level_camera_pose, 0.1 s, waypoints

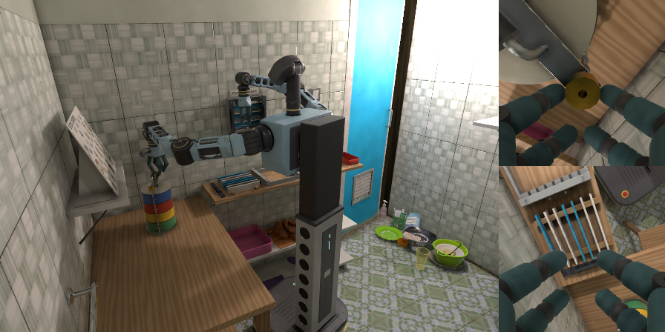R -37 367 1574, 0 100 -1, 8 -1 -100, 22, tips 19 -19 131, 19 19 131, -19 19 131, -19 -19 131. L -481 559 1405, 1 100 0, -84 1 54, 25, tips 18 21 131, 19 -20 131, -19 -11 129, -19 9 128. Base. Camera 817, -2 37 93, 100 5 0
R491592643500600499508499400022t500500500i500500500m500500500r500500500 L380640601501600500416501554025t500500500i500500500m500500500r500500500 B500500500

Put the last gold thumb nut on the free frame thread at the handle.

R491592644500600500508500400023t500499500m500499500 L378640602500600499403500524031t500503500i500496500m500497500r500504500
